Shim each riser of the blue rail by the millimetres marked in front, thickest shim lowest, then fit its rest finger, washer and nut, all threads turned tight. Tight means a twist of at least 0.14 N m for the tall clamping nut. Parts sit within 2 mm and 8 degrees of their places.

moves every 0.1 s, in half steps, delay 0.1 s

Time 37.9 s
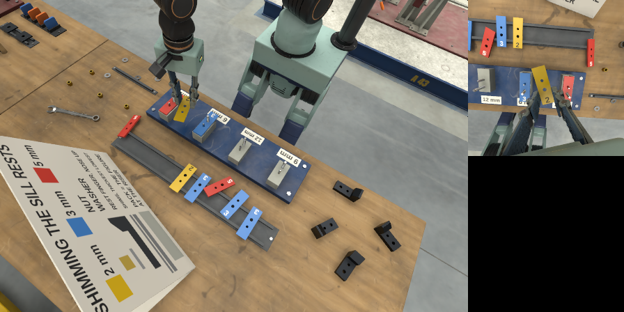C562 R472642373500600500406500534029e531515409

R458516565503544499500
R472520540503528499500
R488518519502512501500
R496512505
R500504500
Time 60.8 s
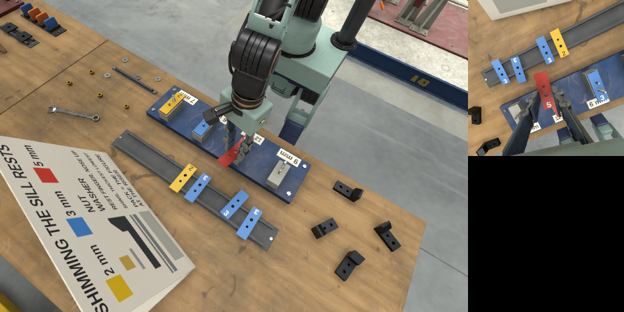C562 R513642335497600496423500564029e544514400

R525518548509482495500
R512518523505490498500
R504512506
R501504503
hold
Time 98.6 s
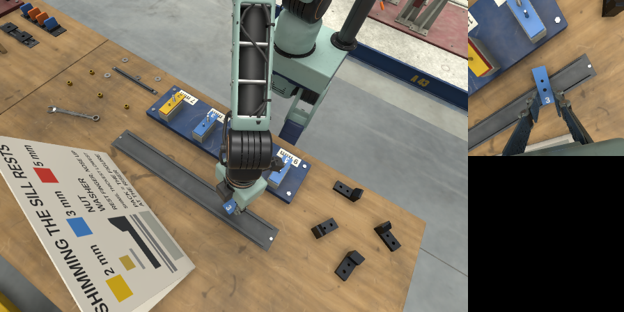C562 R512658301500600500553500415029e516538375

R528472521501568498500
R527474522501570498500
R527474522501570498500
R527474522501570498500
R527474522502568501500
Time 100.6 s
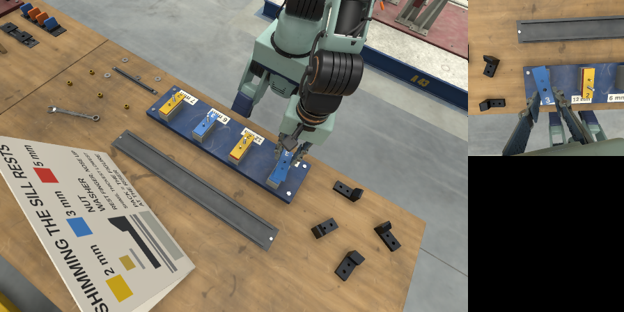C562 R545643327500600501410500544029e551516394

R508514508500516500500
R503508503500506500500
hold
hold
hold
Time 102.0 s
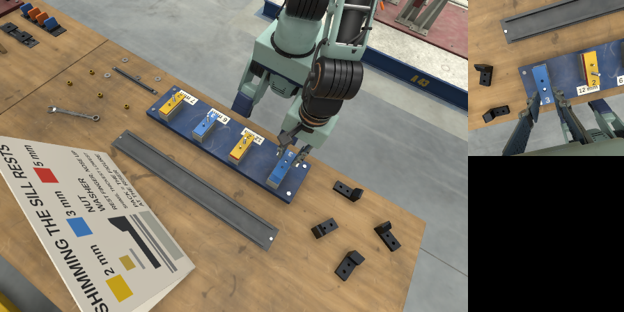C562 R547648329500600501416499554029e551517392

R500510500
R500510500
R500510500
R500510500
R500510500
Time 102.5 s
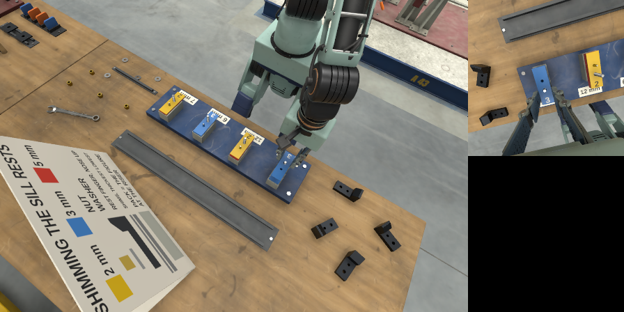C562 R547651329500600501416499554029e551518390

R500508500
R500508500
R500510500
R500510500
R500510500
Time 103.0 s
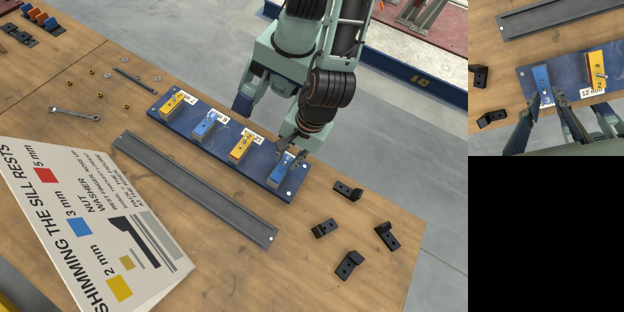C562 R547653329500600501416499554029e551518388

R500510500
R500510500
R500506500
R500500500
hold
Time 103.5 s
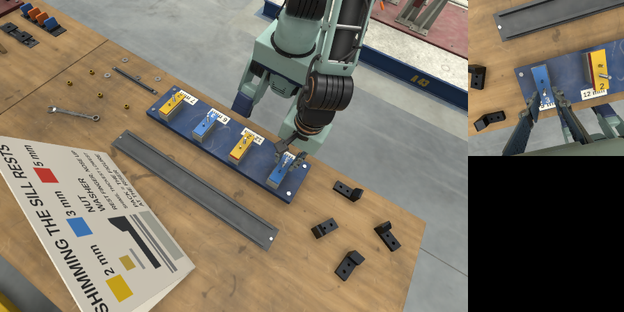C562 R547655329500600501416499554029e550519387

hold
hold
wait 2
R500500500500500500512
hold
hold
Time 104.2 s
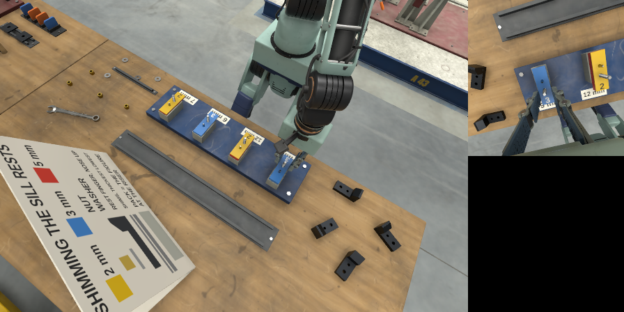C562 R547655329500600501416499554036e550519387

hold
hold
R500492500
R500480500
R506462492500504500500
R515450480500508500500
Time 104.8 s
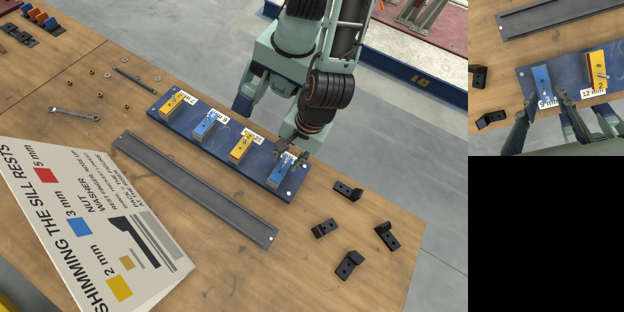C562 R547652329500600501416499555041e551517390

R528458460500514500500
R542476437500522500500
R553500420500528500500
R558518414500532500500
R562530411500534500500
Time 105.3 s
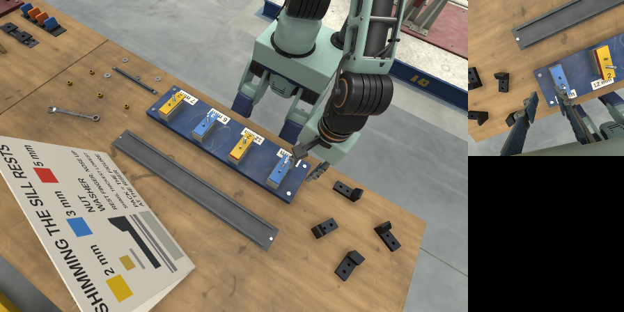C562 R557645313500600501428499570041e556522381

R562534409498534499500
R558534414498532499500
R552532424498530499500
R540526441496522498500
R525518463496514500500
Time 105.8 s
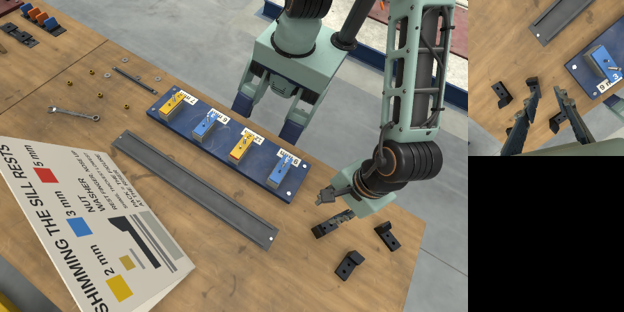C562 R573654291500600502452498588041e564537363

R511510479
R506504492498502499500
hold
hold
hold
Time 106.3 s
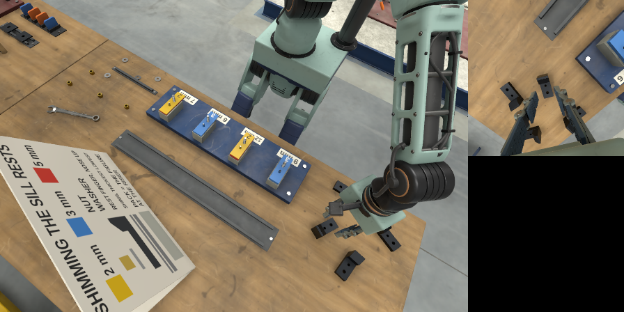C562 R575656287500600501456499590041e565539361

hold
hold
R500506500
R500512500
R500522500
R500526500
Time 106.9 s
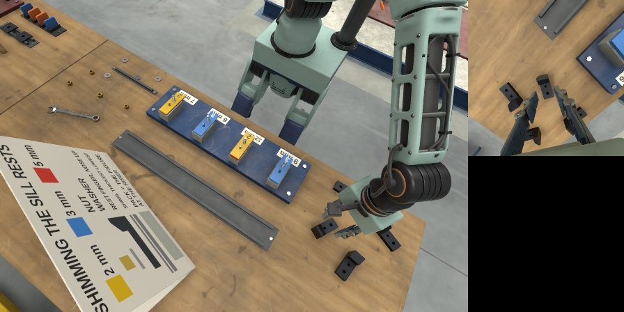C562 R575659287500600501456499590041e566540360

R500528500
R500528500
R499528502
R500526500
R500520500
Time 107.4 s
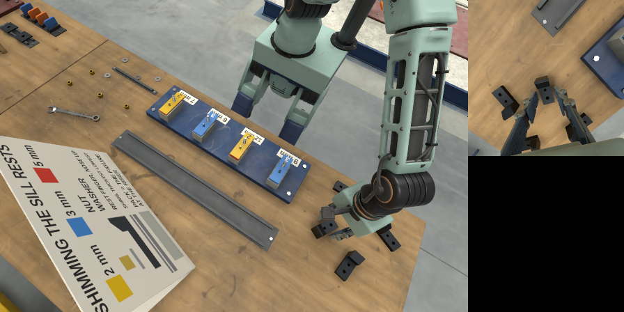C562 R575667288500600501456499590041e566543358

R500514500
hold
hold
R501500498500500500481
hold
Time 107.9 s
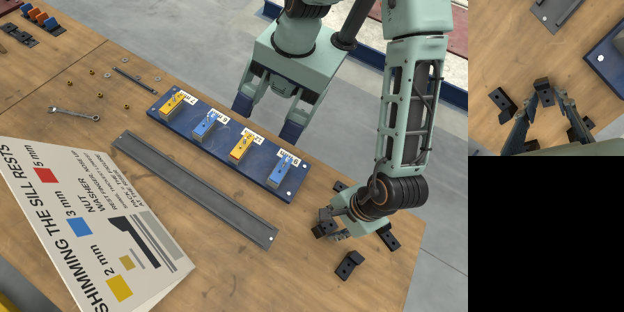C562 R575668288500600501456499590041e566544357

R500500500
hold
hold
hold
hold
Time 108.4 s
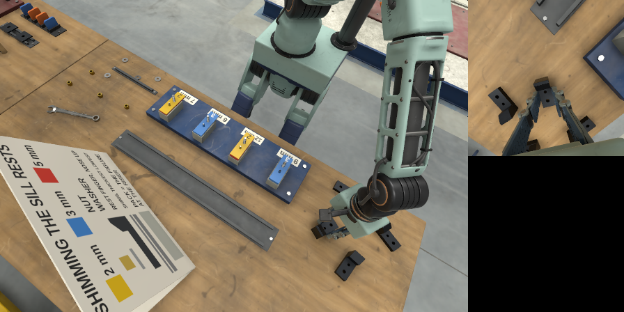C562 R575668287500600501456499590029e566544357

hold
R500492500
R498480504
R491462511498494499500
R478448526500488500500
R459442546500480500500
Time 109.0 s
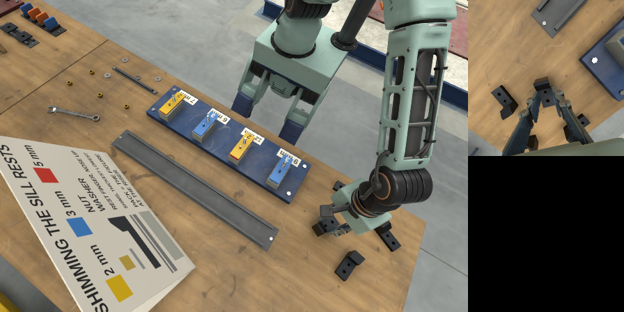C562 R573661290500600500452500588029e564539361

R446442562500474500500
R435444572502470501500
R433446576502466501500
R432452578502466501500
R432458580502466501500
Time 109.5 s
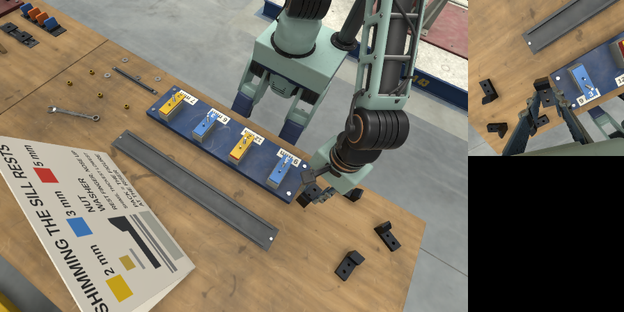C562 R556647309500600499429501571029e554523380

R437474573502470501500
R444488561502474501500
R461500542504482502500
R479504524502490501500
R492504509
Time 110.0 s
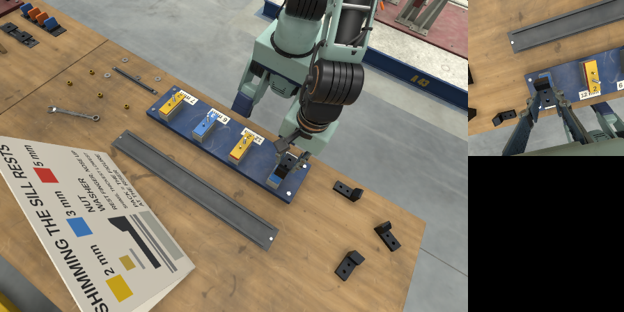C562 R544644323501600501416500555029e550517391

hold
hold
hold
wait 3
R500500500
R500504500
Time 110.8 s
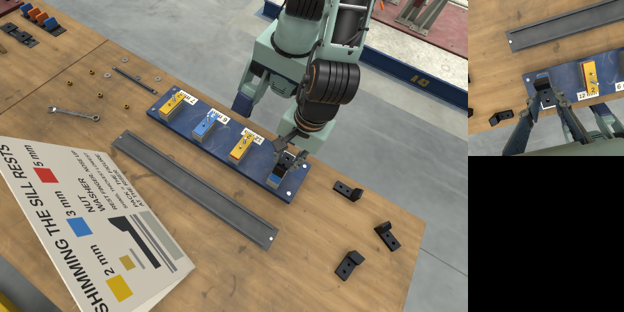C562 R543644323500600501416500555029e550517391

R500508500
R500508500
R500508500
R500508500
R500510500
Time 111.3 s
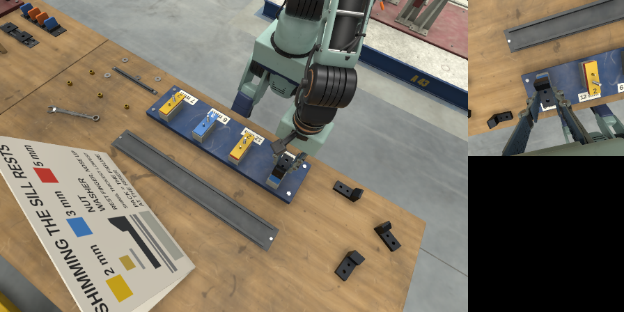C562 R543647323500600501416500555029e549518389

R500510500
R500508500
R500508500
R500508500
R500510500
